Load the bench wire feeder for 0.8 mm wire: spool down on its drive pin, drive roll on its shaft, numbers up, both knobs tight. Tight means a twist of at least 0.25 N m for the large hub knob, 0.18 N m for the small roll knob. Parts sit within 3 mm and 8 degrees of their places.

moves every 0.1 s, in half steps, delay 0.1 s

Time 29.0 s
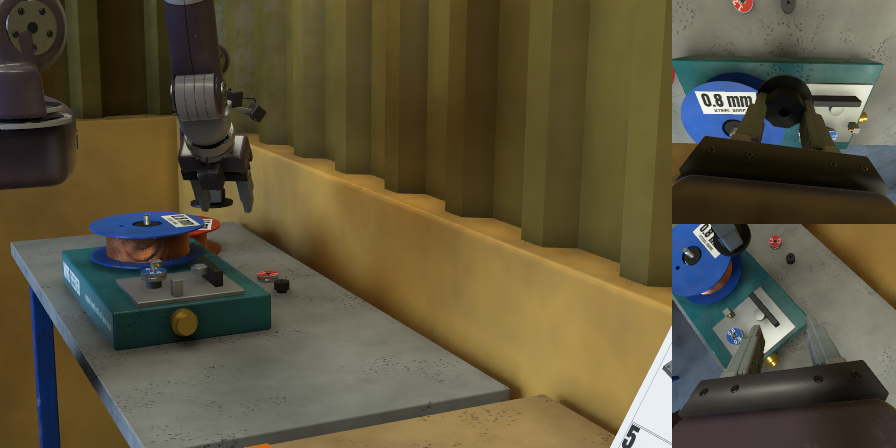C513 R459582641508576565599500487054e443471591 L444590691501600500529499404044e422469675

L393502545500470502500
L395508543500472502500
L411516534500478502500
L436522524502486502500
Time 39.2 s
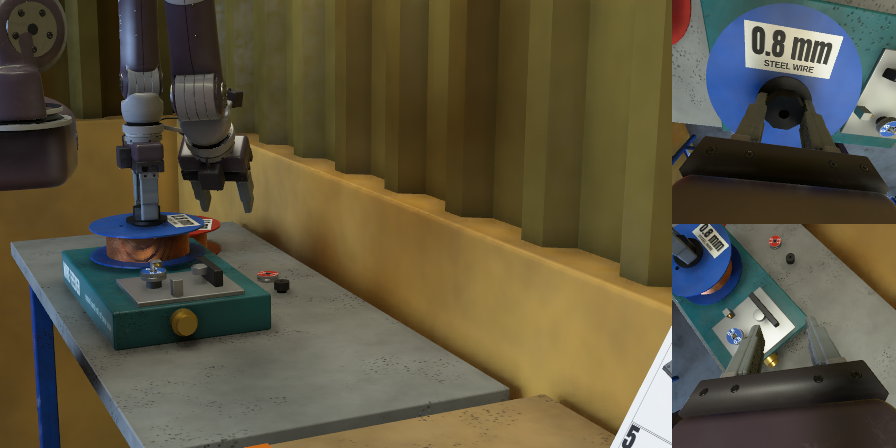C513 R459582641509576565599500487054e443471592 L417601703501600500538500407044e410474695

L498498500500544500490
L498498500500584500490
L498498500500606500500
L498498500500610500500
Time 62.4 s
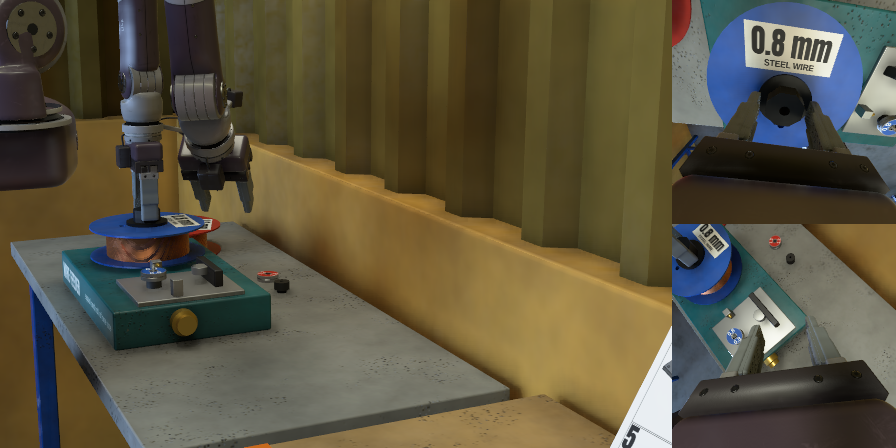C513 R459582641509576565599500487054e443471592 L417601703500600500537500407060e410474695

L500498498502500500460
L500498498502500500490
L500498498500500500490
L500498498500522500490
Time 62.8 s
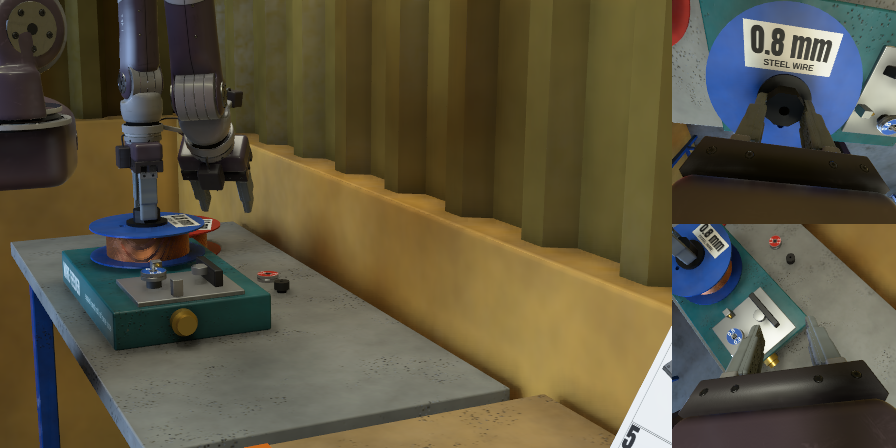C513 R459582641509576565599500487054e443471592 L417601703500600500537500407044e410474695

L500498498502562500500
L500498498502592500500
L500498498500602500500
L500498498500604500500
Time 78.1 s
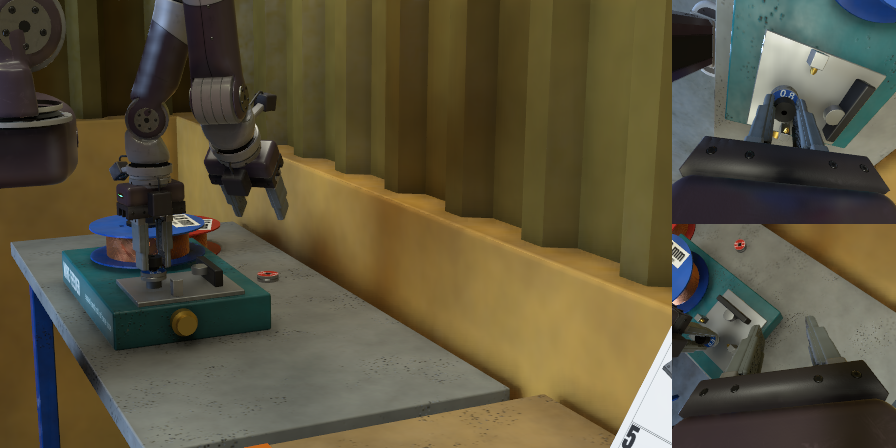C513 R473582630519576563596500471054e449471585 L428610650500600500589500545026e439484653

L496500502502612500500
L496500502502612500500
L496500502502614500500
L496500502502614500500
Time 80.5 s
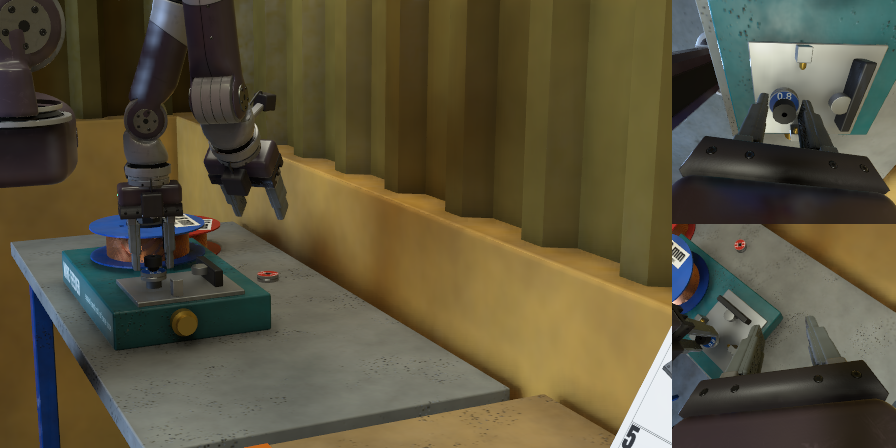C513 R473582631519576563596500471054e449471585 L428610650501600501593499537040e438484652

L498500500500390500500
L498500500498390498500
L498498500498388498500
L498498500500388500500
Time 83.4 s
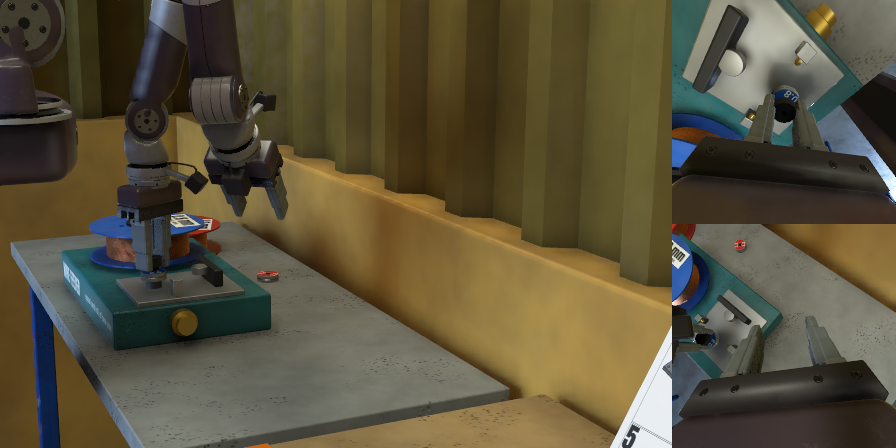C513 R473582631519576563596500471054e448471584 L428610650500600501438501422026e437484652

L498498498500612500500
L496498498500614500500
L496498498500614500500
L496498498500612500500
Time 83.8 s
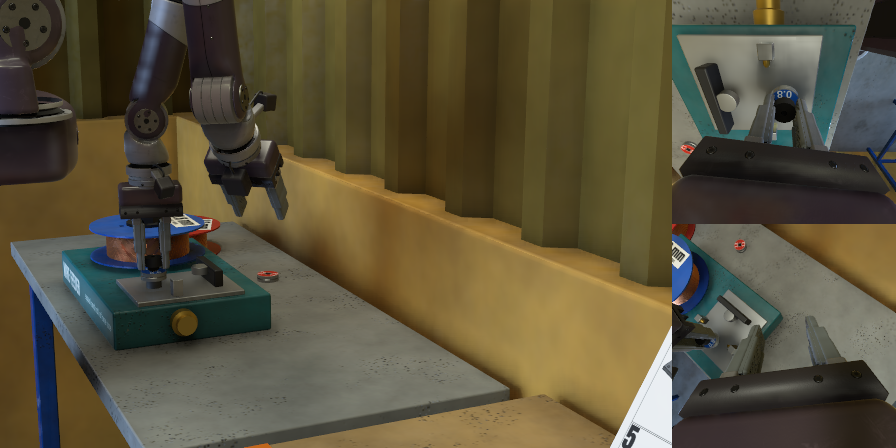C513 R473582631519576563596500471054e448471584 L428610650501600501401501485026e437484652

L496498498502612502500
L496498498502614502500
L496498498502614500500
L494498498502614502500
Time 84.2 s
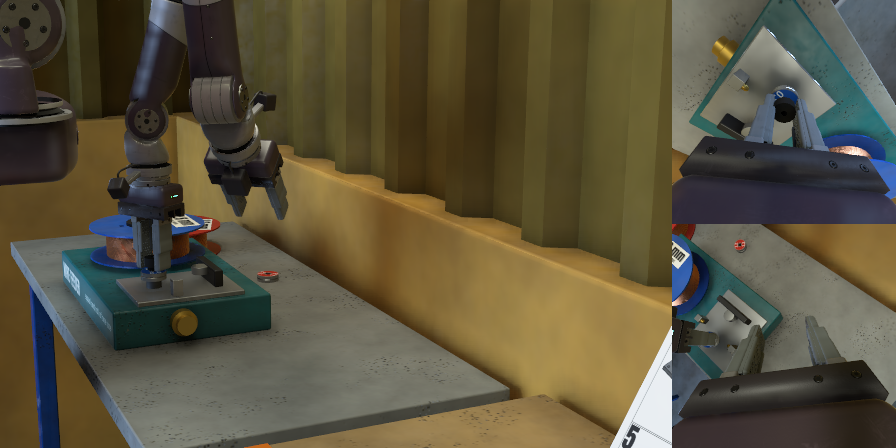C513 R473582631519576563596500471054e448471584 L428611650501600501421500561026e437484652

L494498500502612502500
L494498500502612502500
L494498500502612502500
L494498500502614502500
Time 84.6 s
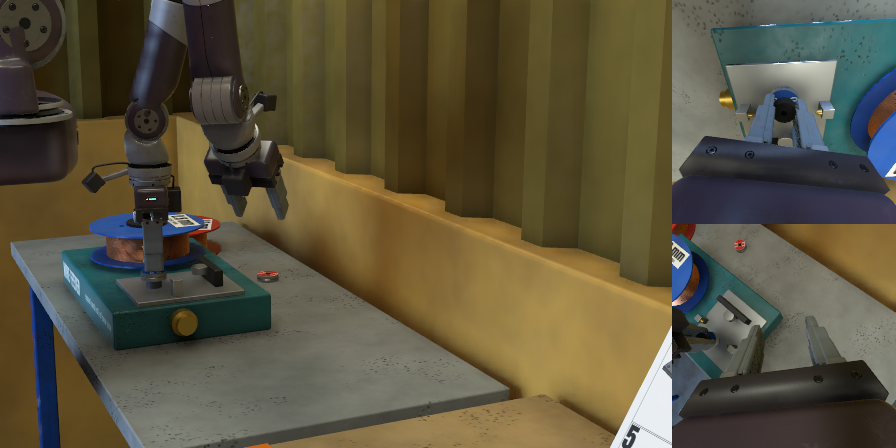C513 R473582630519576563596500471054e448471584 L428611650501600500490500599026e437484652

L494498500502614500500
L494498500502614500500
L494498502504612500500
L494498502502612500500
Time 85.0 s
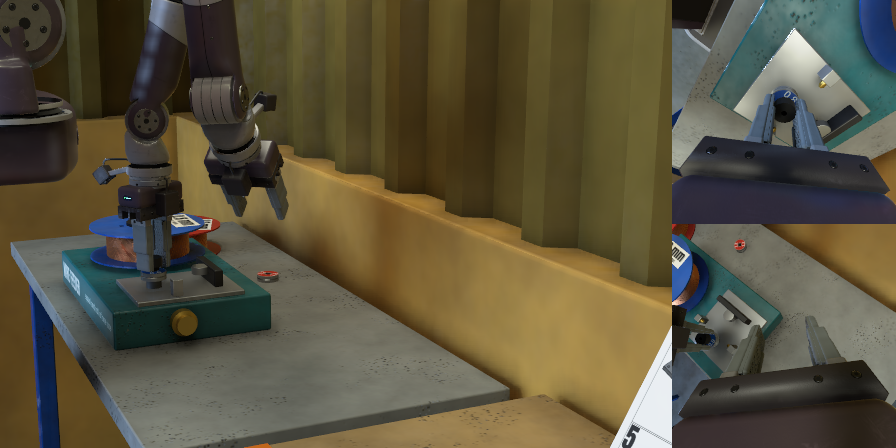C513 R473582630519576563596500471054e448471584 L428611650500600500565500576026e437484652

L496498502502612500500
L496498502502614500500
L496498502502614500500
L496498502502614500500
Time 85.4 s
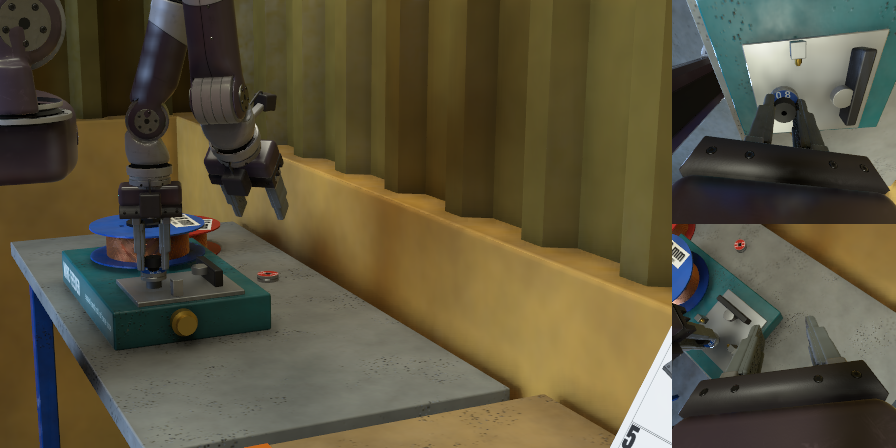C513 R473582630519576563596500471054e448471584 L428611650500600500600500505026e437484652

L496498502502612498500
L496498502502612498500
L498498502502612498500
L498498502502590500500
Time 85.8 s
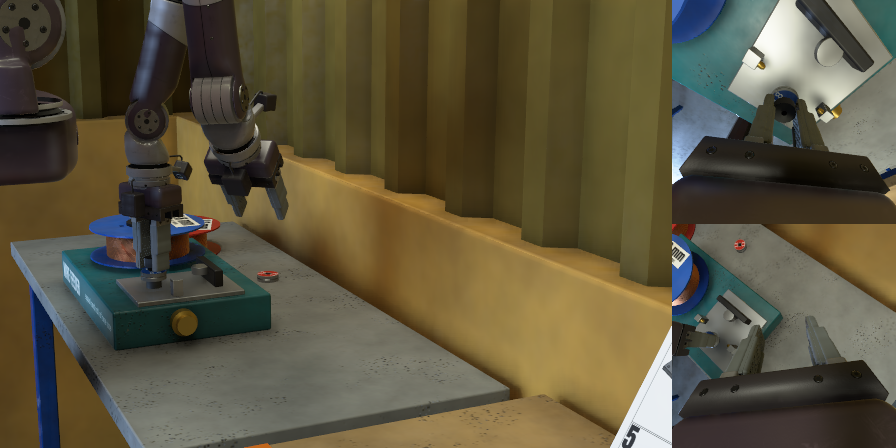C513 R473582630519576563596500471054e448471584 L428611650500600500573500432026e436484652

L498498502502546500500
hold
hold
L498498500500500498514
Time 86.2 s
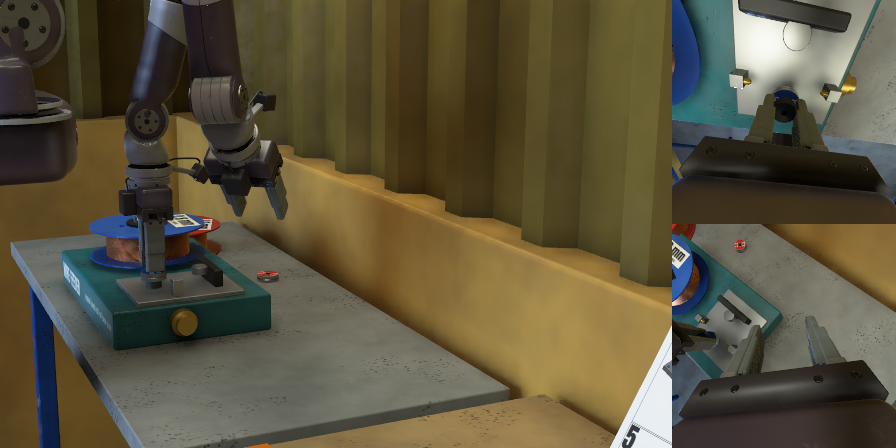C513 R473582630519576563596500471054e448471584 L428611650500600500540500408026e436484652

hold
hold
L498498500
L498498500502492500500
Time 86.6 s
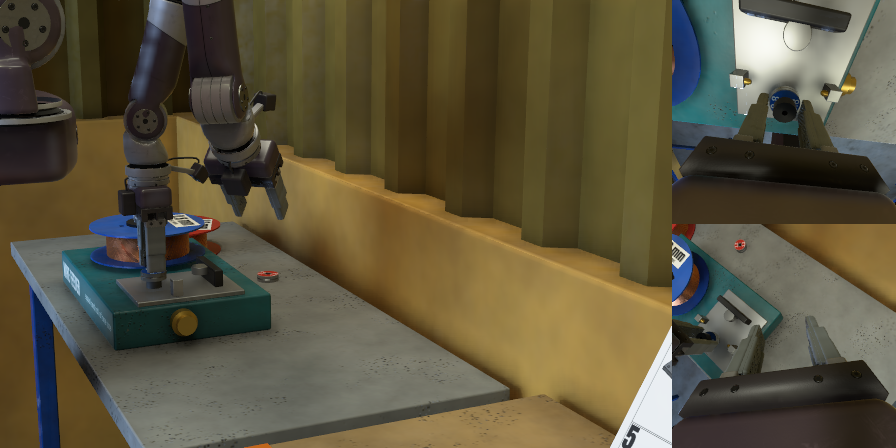C513 R473582631519576563596500471054e448471584 L428611650501600500540500408040e436484652

L498498500500454500500
L498498500500414500500
L500498500500394500500
L500498500500390500500
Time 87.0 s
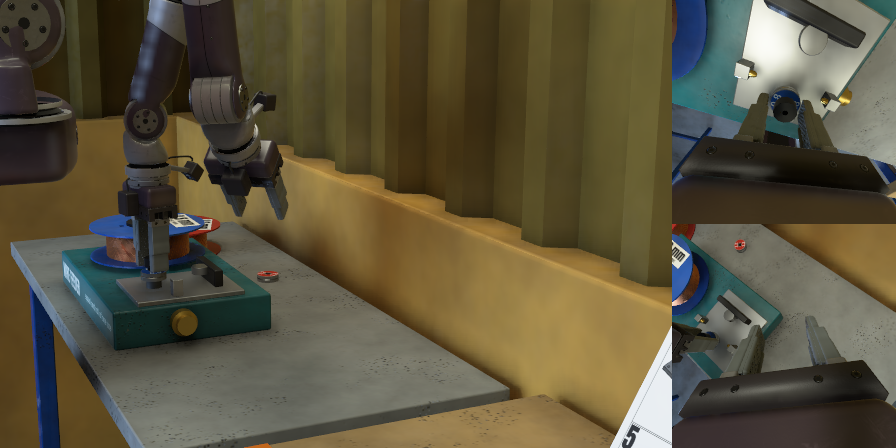C513 R473582631519576563596500471054e448471584 L428610650500600501566500425040e436484652

L498498498500388498500
L498500498500388498500
L498500500500388500500
L498498500498388500500
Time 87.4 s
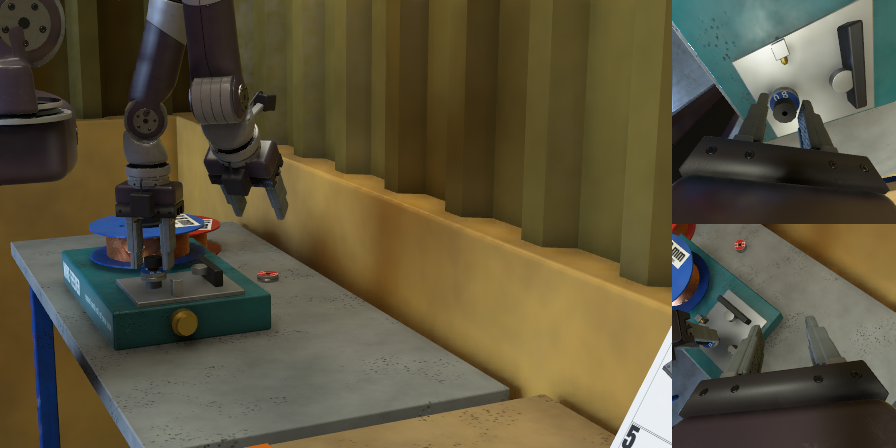C513 R473582631519576563596500471054e448471584 L428610650501600501600499495040e436484651

L498498500500388500500
L498498500500388500500
L498498500500388498500
L498498498500388498500
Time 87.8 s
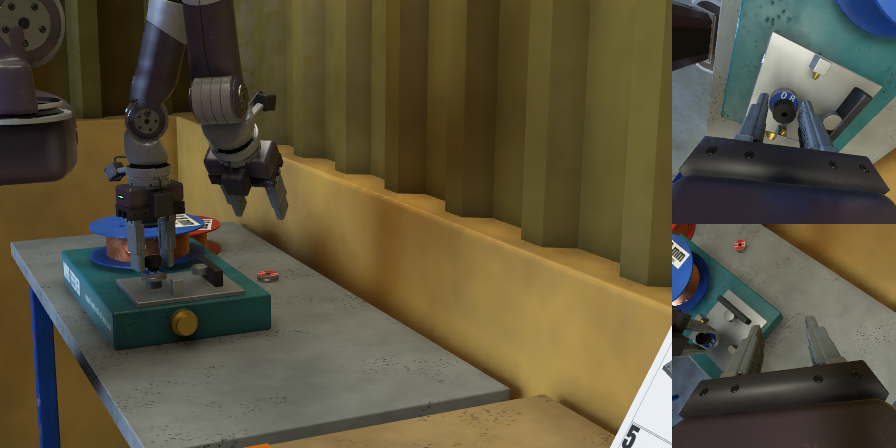C513 R473582631519576563596500471054e448471584 L428610650500600501573499569040e435483651

L498500498498390500500
L498500500498390500500
L498498500500388500500
L498498500500388500500
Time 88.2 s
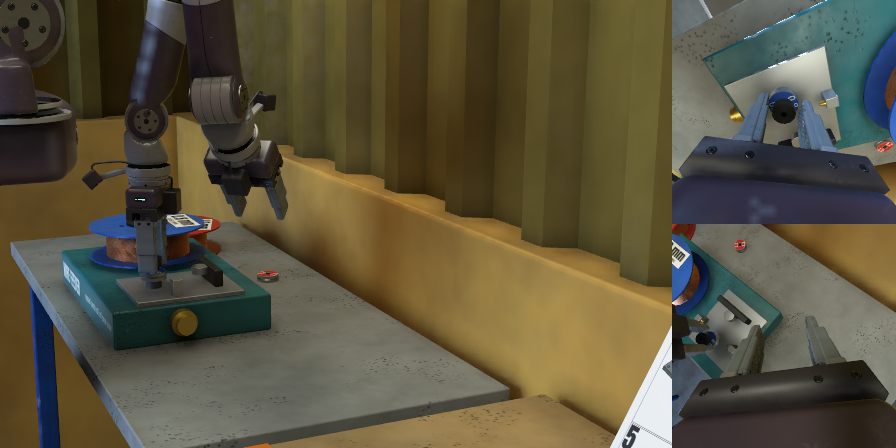C513 R473582631519576563596500471054e448471584 L428611650500600501501499600040e435484651

L498498500500388498500
Re498500500 L498498500500388498500e506502502
L498498498498388498500
L498500498498388500500
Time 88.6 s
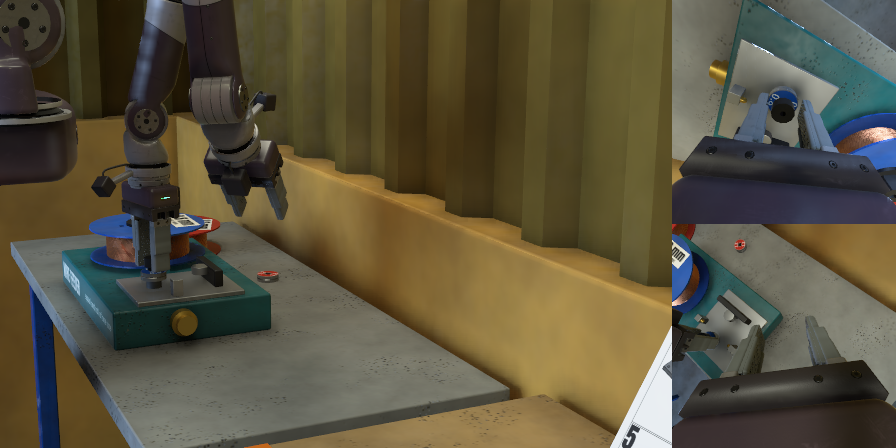C513 R473582631519576563596500471054e448471584 L428610650500600501429499570040e435483651

L498500500500388500500
L498498500500388498500
L498498500500388498500
L498498500500388498500
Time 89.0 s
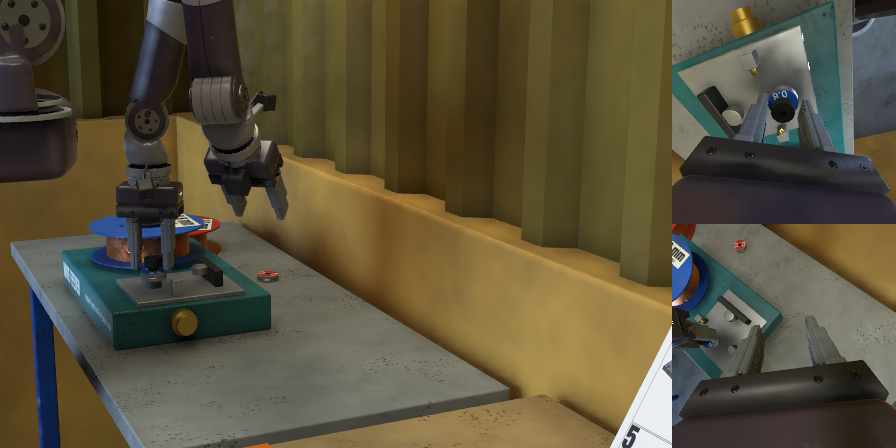C513 R473582631519576563596500471054e448471584 L428611650500600501400500497040e435483651

L498498500500388500500
L498500498500396500500
L498500498500434498500
L498498500500474498500
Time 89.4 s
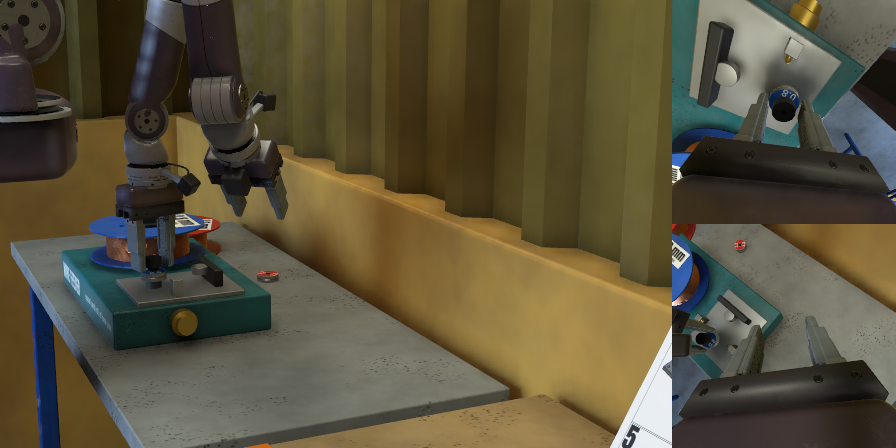C513 R473582631519576563596500471054e448471584 L428611650500600501432500427040e435483651

hold
hold
hold
hold
L498500498
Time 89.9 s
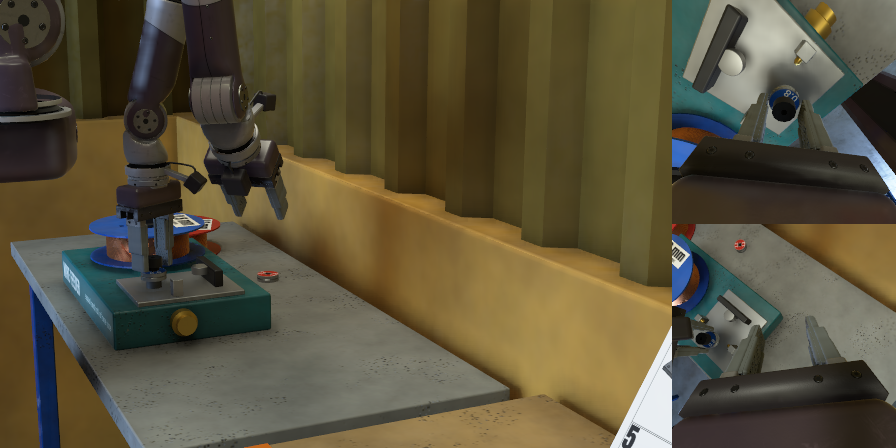C513 R473582631519576563596500471054e448471584 L428610650500600501441501420040e435483651

hold
L498500500
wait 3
L498498500500500500460
hold
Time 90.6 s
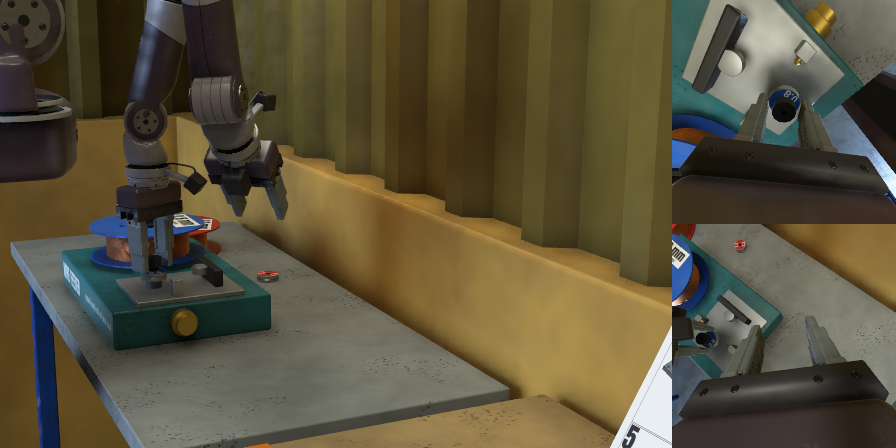C513 R473582631519576563596500471054e448471584 L428611650500600501441501420040e435484651

hold
hold
L498500498500524500500
L498500498500566500500
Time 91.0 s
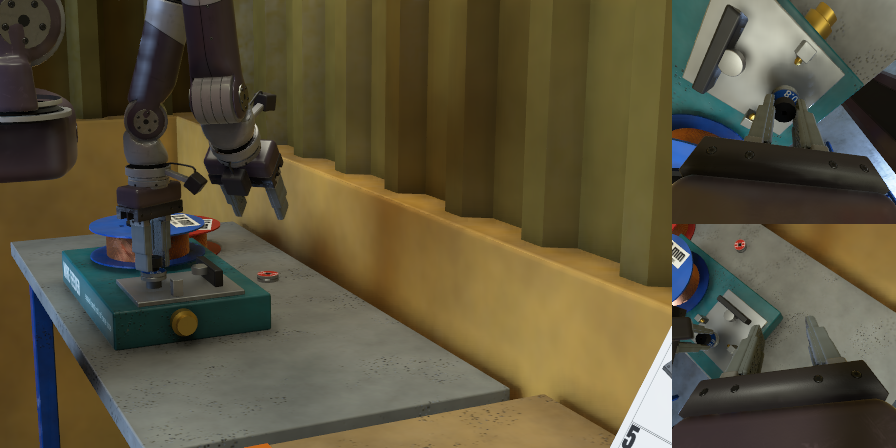C513 R473582631519576563596500471054e448471584 L428611650500600501440501420026e435484651

L498500498500600500500
L498498498500612502500
L496498498500614502500
L496498498502612502500
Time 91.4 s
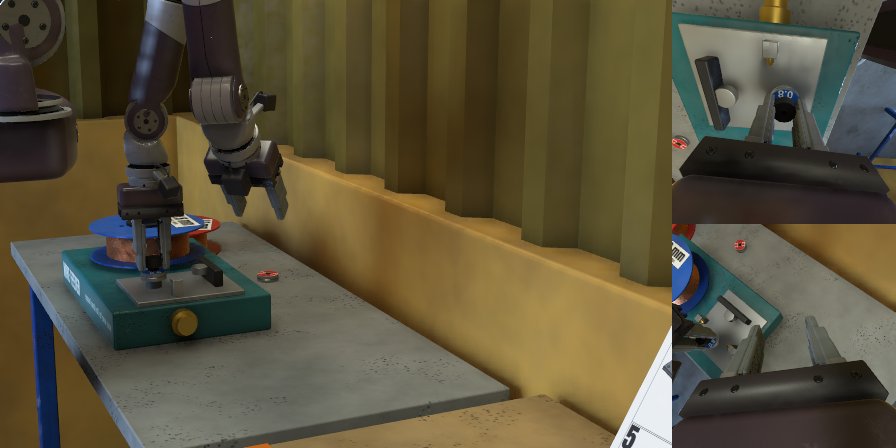C513 R473582631519576563596500471054e448471584 L428611651501600500403501477026e435484652

L496498498502612502500
L496498498502614502500
L494498498500614502500
L494498498502614502500
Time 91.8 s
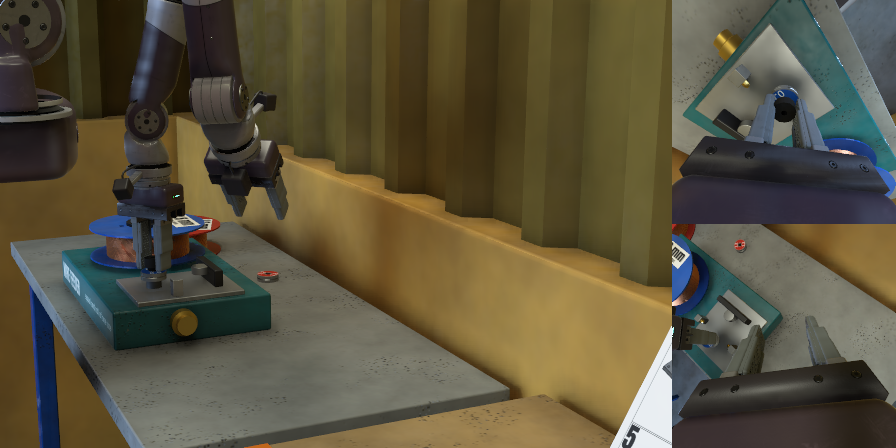C513 R473582631519576563596500471054e448471584 L428611650501600500416501554026e435484652

L494498498502612502500
L494498498502612502500
L492498499502612502500
L492498499502614502500
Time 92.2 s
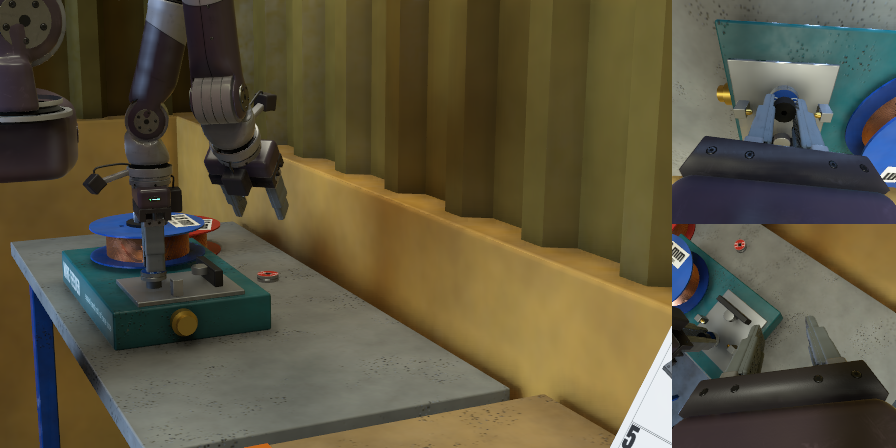C513 R473582631519576563596500471054e448471584 L429611650501600500480500598026e435484652

L492498499502614502500
L492498501502614502500
L492498501504612500500
L494498502504612500500
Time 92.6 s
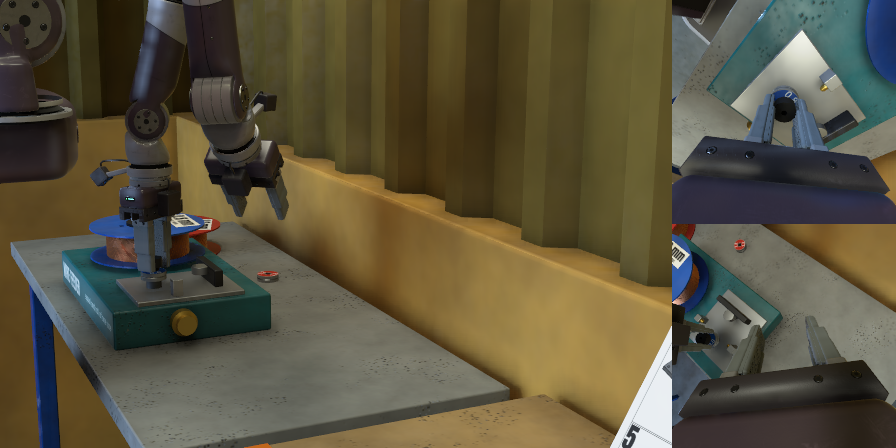C513 R473582630519576563596500471054e448471584 L428611650501600499558500582026e435484652

L494498502504612500500
L494498502502614500500
L494498504502614500500
L496498504504612500500
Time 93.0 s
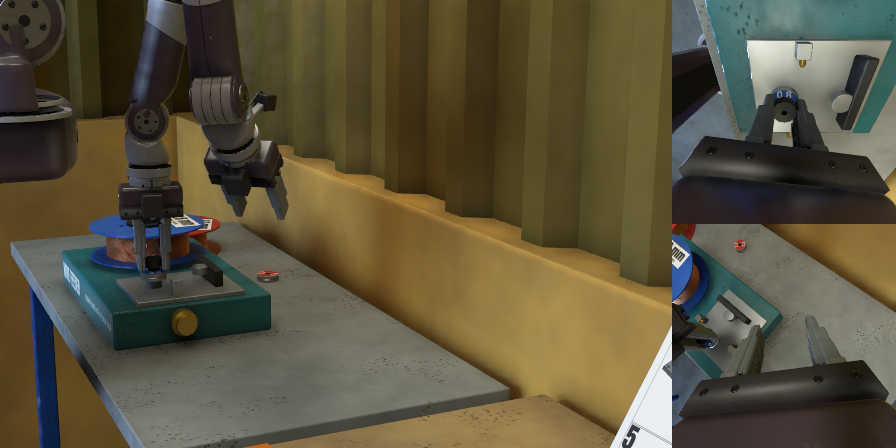C513 R473582630519576563596500471054e448471584 L428611650500600500599500515026e435484652

L496498504502612500500
L496498504502612500500
L496498504502614500500
L498498502502614500500
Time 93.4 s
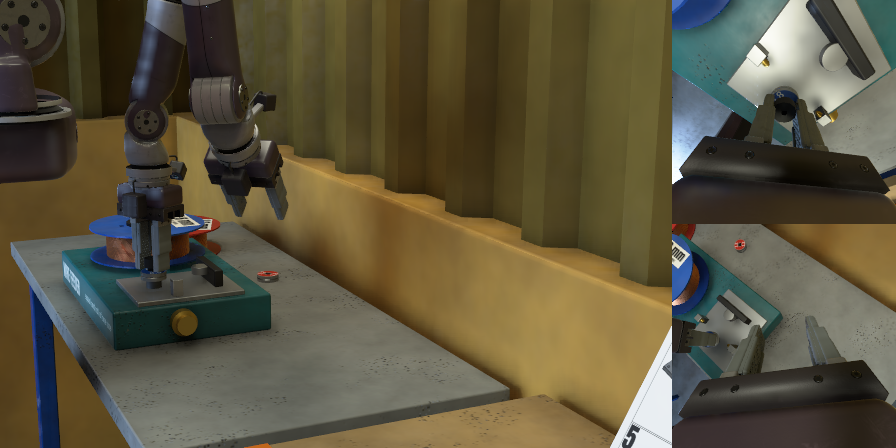C513 R473582630519576563596500471054e448471584 L428611650500600500580500439026e435484652

L498498502502588500500
L498498502502544500500
Le512500503
L498498502502502500500
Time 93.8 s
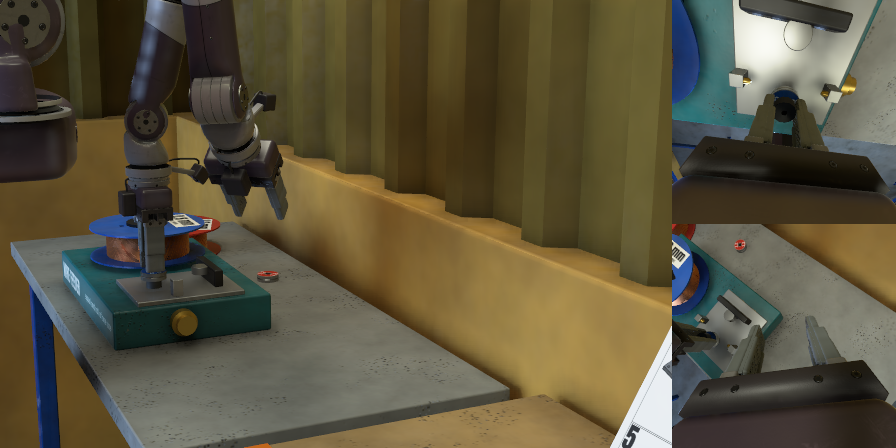C513 R473582631519576563596500471054e448471584 L428611650500600500541500409026e435484652

hold
hold
L498498502502498500514
hold
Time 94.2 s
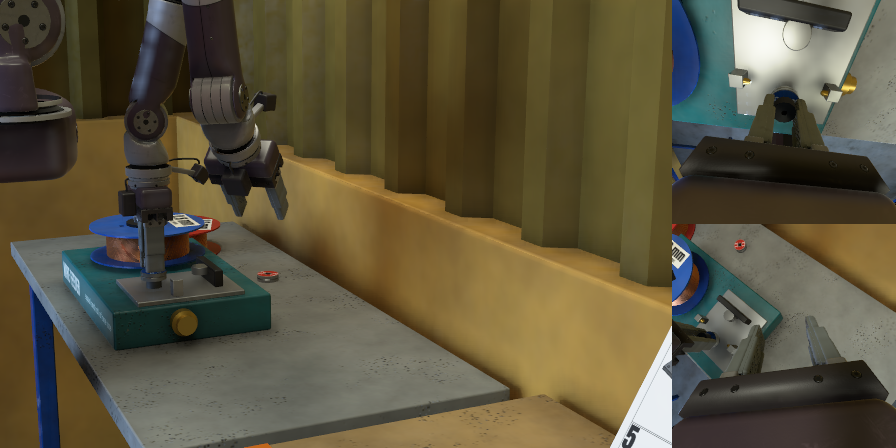C513 R473582630519576563596500471054e448471584 L428611650500600500540500408026e435484652

hold
hold
L500498498500476498500
L500498498500434498500
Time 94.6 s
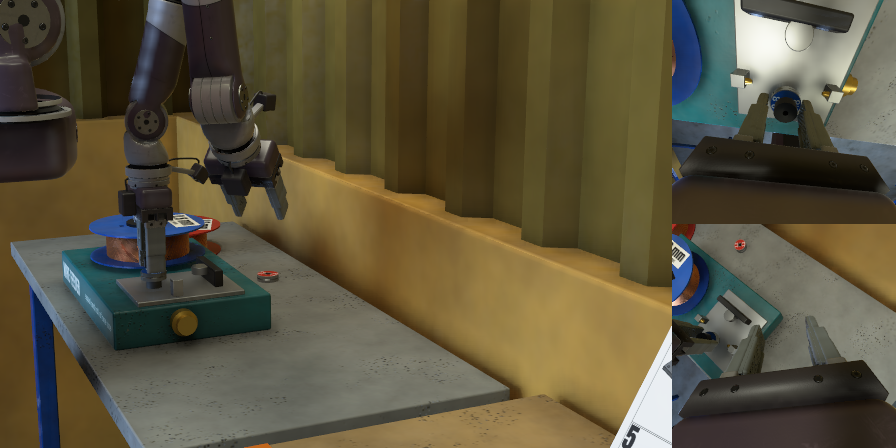C513 R473582631519576563596500471054e448471584 L428611650500600501542501409040e436484652

L498498500500402500500
L498498500500390500500
L498498500500388500500
L498498500500388498500
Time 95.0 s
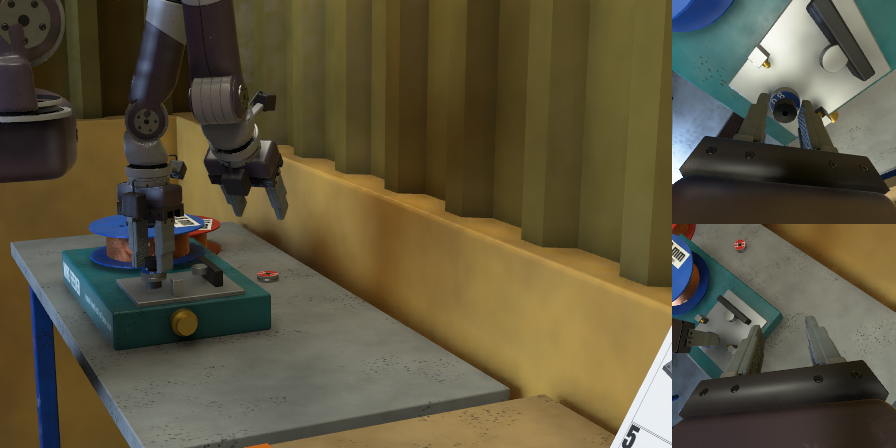C513 R473582631519576563596500471054e448471584 L428611650500600501585500447040e435484651

L498500500500388498500
L498500498500388500500
L498498498498388500500
L498498500498388500500
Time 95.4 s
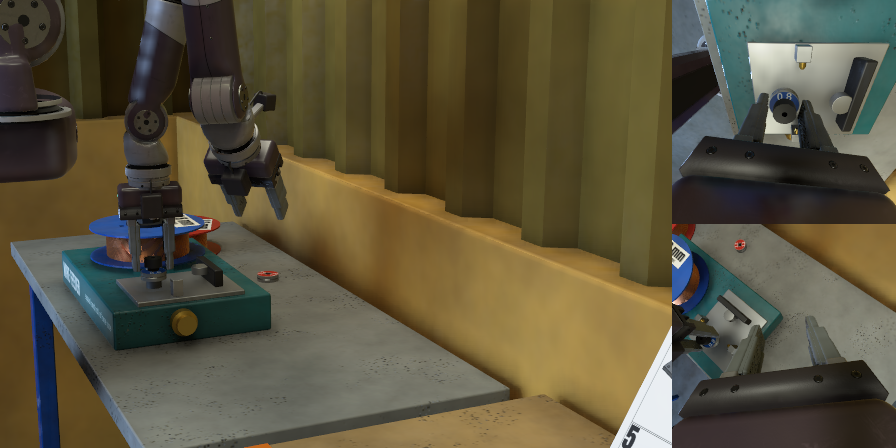C513 R473582631519576563596500471054e448471584 L428611650500600501594499535040e435484651

L498498500500388500500
L498498500500388500500
L498498500500390498500
L498500500500388498500
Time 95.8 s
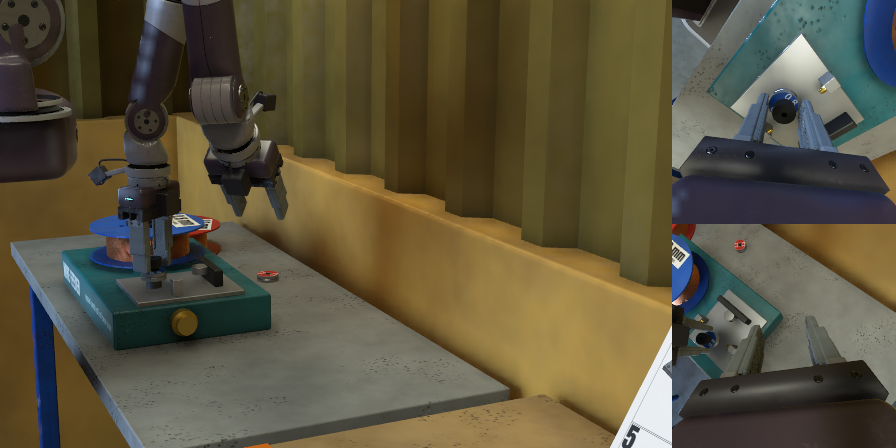C513 R473582631519576563596500471054e448471584 L428611650500600501540499592040e434483651

L498500498500388500500
L498498498498388500500
L498498500498388498500
L498498500500388498500
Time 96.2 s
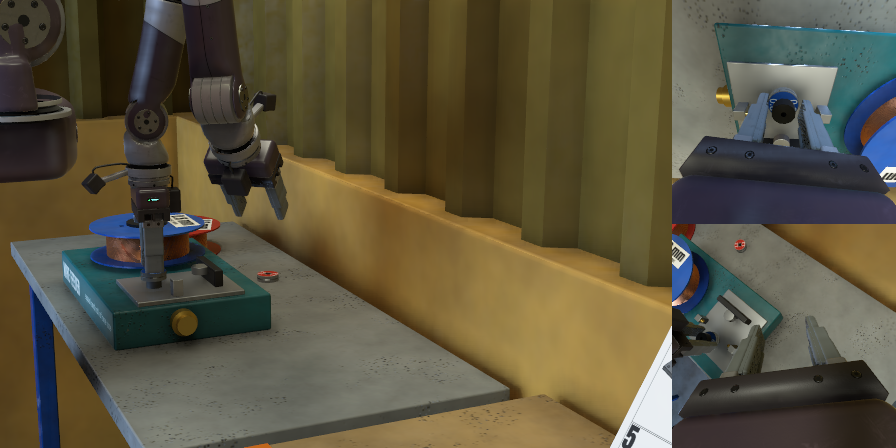C513 R473582631519576563596500471054e448471584 L428611650500600501461500592040e434484651

L498498500500388500500
L498498500500390500500
L500500500500388498500
L500500498500388498500
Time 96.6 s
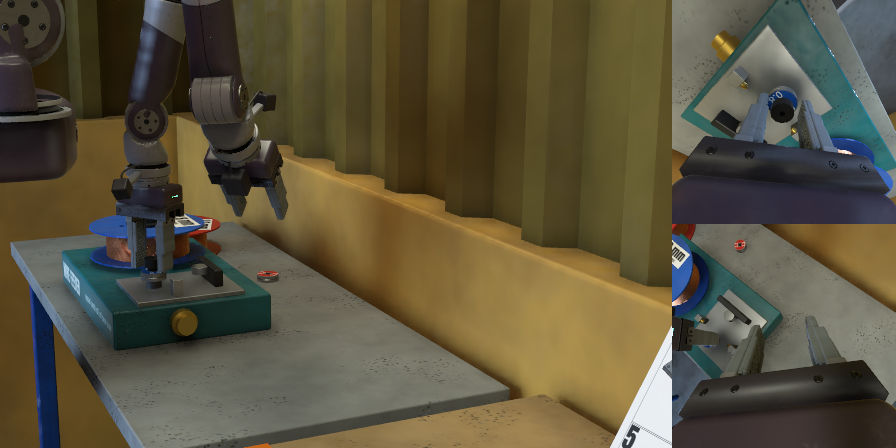C513 R473582631519576563596500471054e448471584 L428611650500600501407500536040e434483651

L498498498498388498500
L498498500498390498500
L498498500500388500500
L498498500500388500500
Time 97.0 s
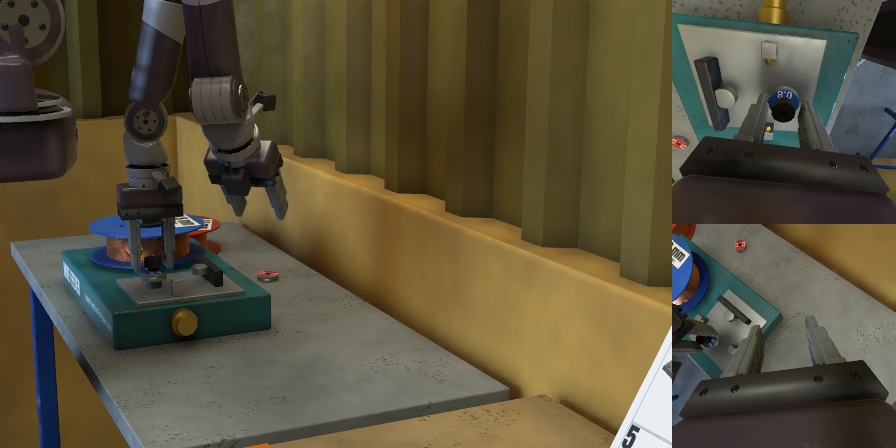C513 R473582631519576563596500471054e448471584 L428611650501600501409501458040e433483651

L498498500500412500500
L498500500500454498500
hold
L498498498500500500500
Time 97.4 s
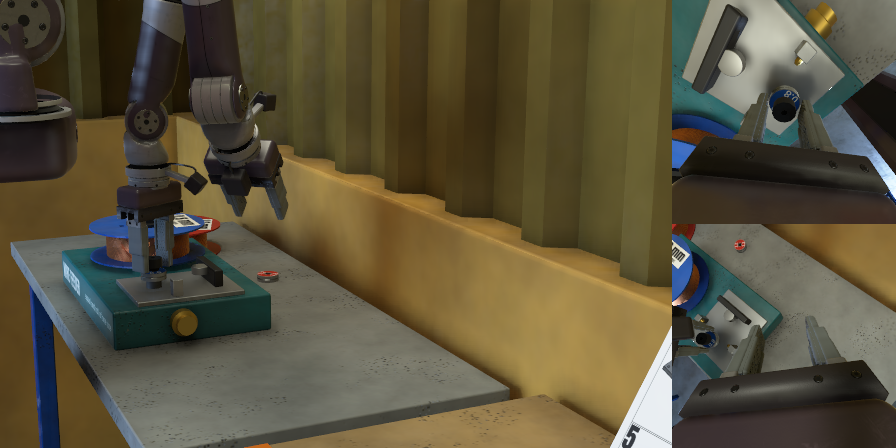C513 R473582631519576563596500471054e448471584 L428611650500600501441501419040e433483651

hold
hold
L498498500500500500460
hold
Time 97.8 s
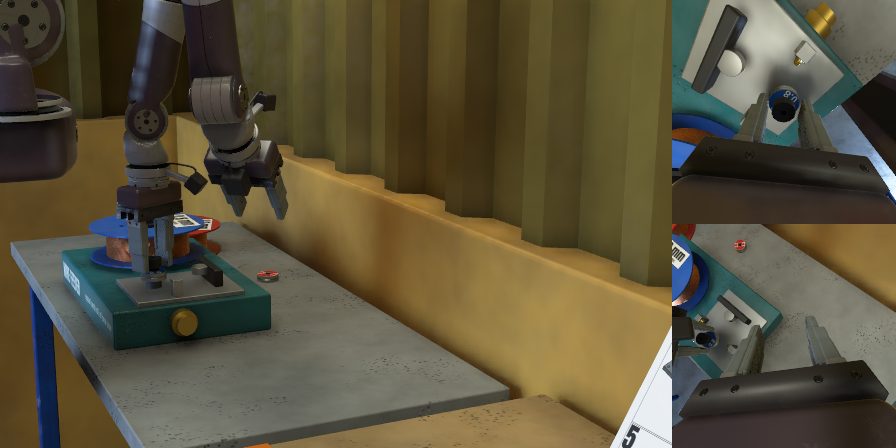C513 R473582631519576563596500471054e448471584 L428611650500600501441501419040e433483651

hold
hold
L498500500500524500500
L498500500500568500500
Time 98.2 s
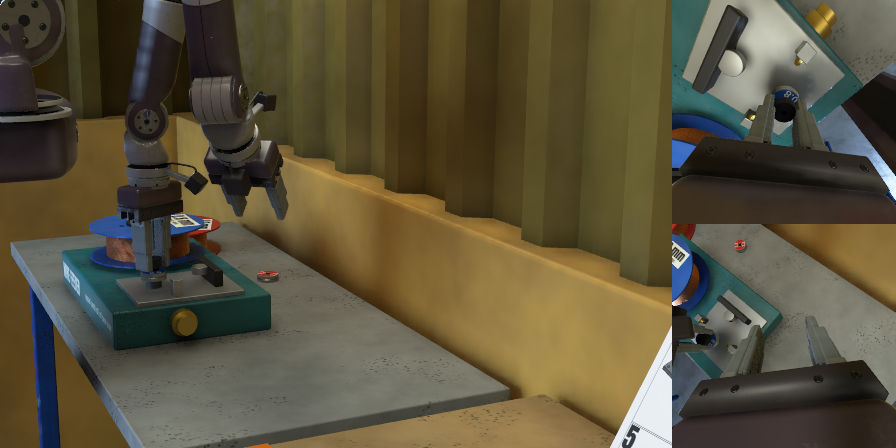C513 R473582631519576563596500471054e448471584 L428611650500600501440501420026e433483651

L498500500500600500500
L496500500500610500500
L496498498500612500500
L496498498500612500500
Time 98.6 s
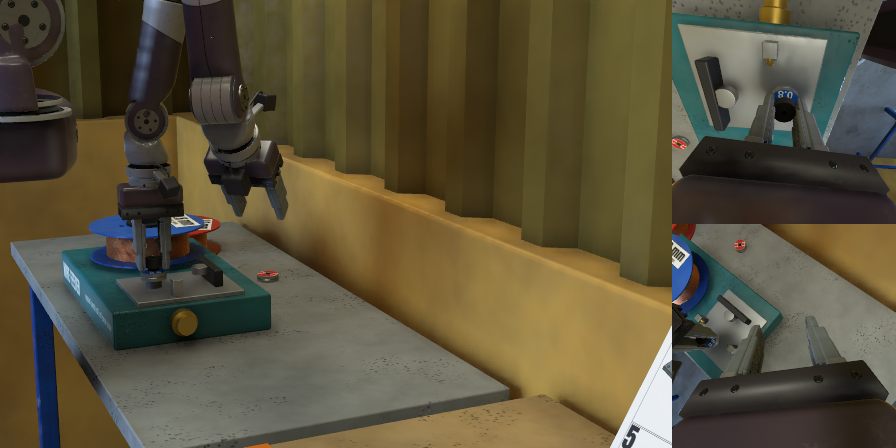C513 R473582631519576563596500471054e448471584 L428611650501600500403501477026e433483651

L496498498502612500500
L496498498502612500500
L496498498502612502500
L494498498502612502500
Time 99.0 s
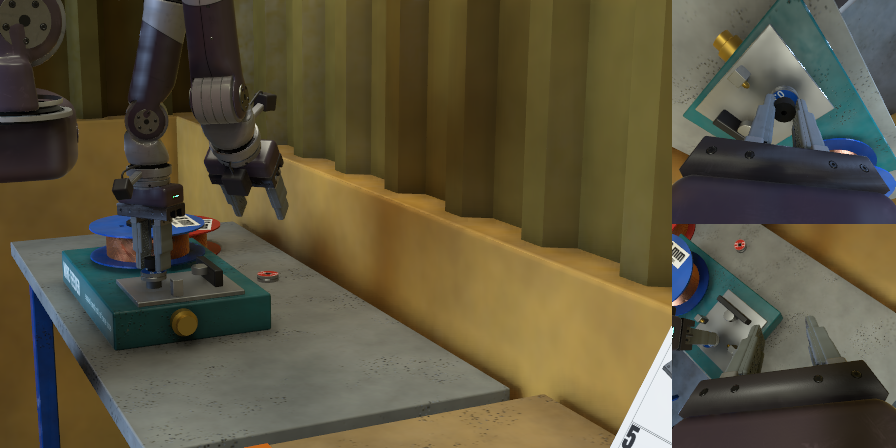C513 R473582631519576563596500471054e448471584 L428611650501600500416500554026e433483651

L494498500502612502500
L494498500502612502500
L494498500502612502500
L494498500502612502500
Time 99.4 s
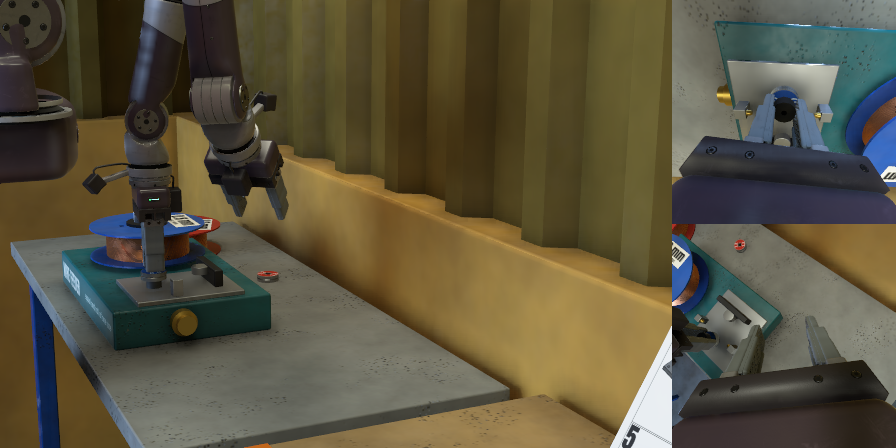C513 R473582631519576563596500471054e448471584 L428611650501600500471500596026e433483651

L494498500502612502500
L494498500502612500500
L494498502502612500500
L494498502504612500500
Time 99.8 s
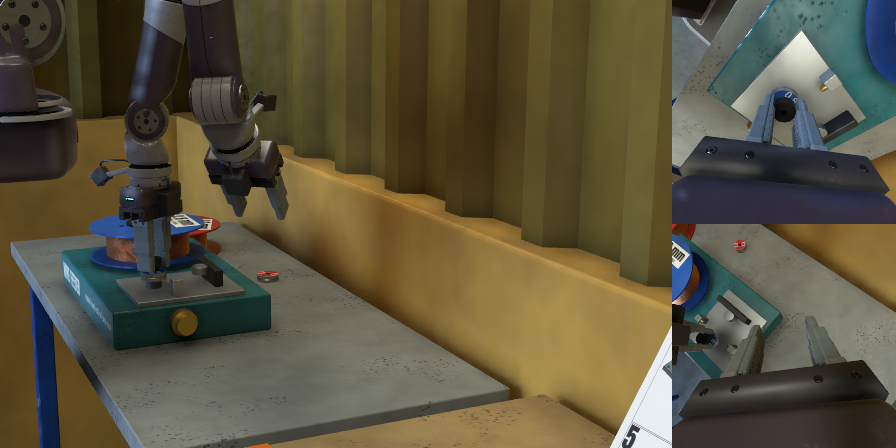C513 R473582630519576563596500471054e448471584 L428611650501600499558500581026e433483652

L494498502504612500500
L494498502502612500500
L496498502502612500500
Re498500500 L496498502502612500500e508500499
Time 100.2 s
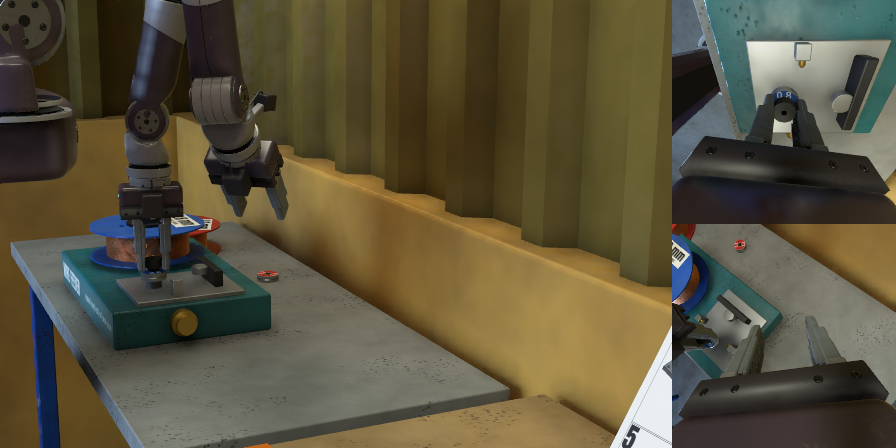C513 R473582630519576563596500471054e448471584 L428611650500600500599500514026e433484652

L496498502502612500500
L496498502502612500500
L496498502502612498500
L496498502502612498500
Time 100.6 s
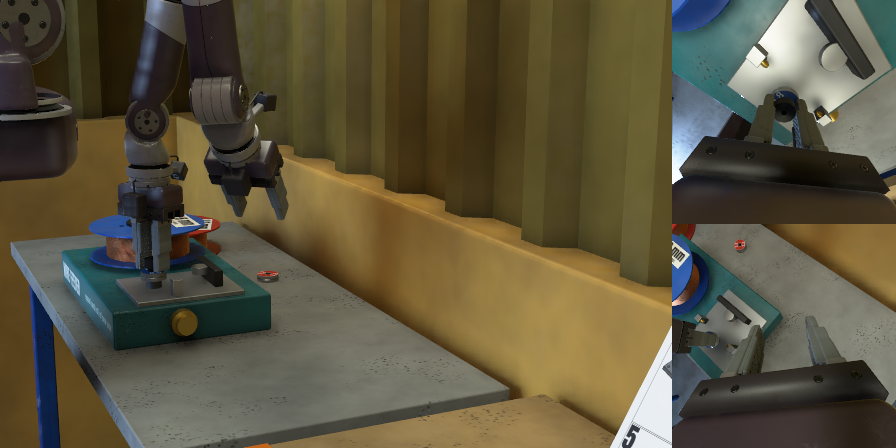C513 R473582630519576563596500471054e448471584 L428611650500600500579500438026e434484651

L498498502502588500500
L498498502502544500500
hold
hold
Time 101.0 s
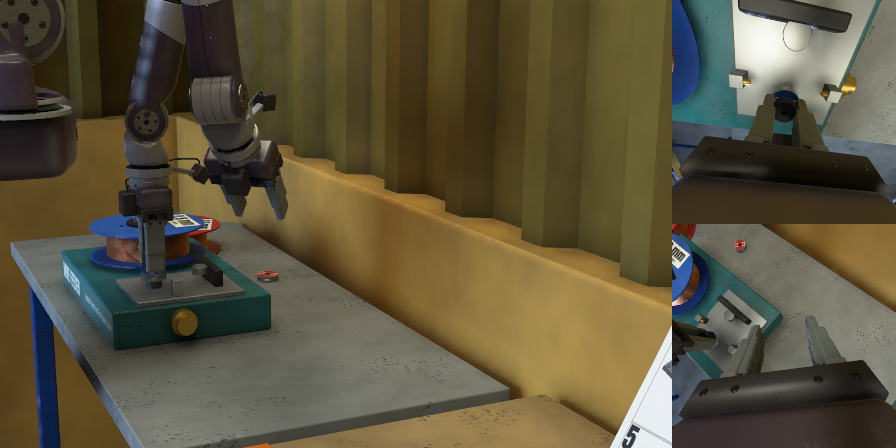C513 R473582631519576563596500471054e448471584 L428611650500600500539500408026e434484651

L498498502500500500515
L498498502500500500514
hold
L498498500
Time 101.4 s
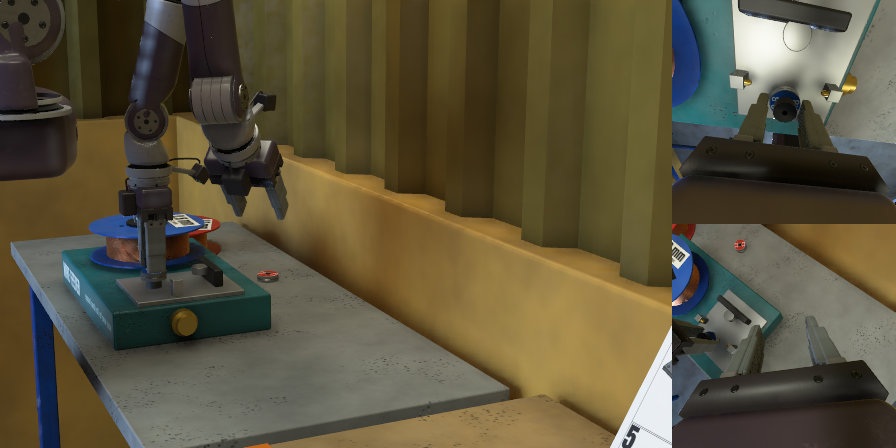C513 R473582631519576563596500471054e448471584 L428611650500600500539500408040e434484652

L498498498502492500500
L498498498502456498500
L498498498500416498500
L498498500500396500500
